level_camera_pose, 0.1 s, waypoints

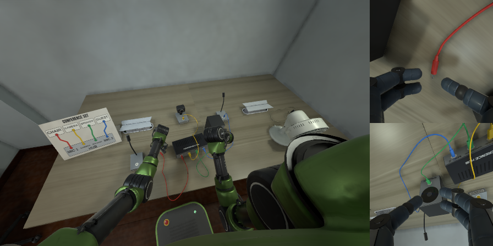R 220 663 404, 8 89 46, -99 4 10, 26, tips 0 -22 145, 12 21 147, -12 21 147. L -185 866 422, 5 99 10, -72 11 -69, 27, tips 0 23 130, 12 -21 131, -12 -21 131. Base. Camera 1662, 0 78 63, 100 0 0
R555666351508589546401504510026t500500500i500500500m500500500 L454717355505599510428511431027t500500500i500500500m500500500 B500500500

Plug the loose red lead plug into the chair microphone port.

R556665351509589545401504513026 L454716354504600503425505434027i500500499 B500501500
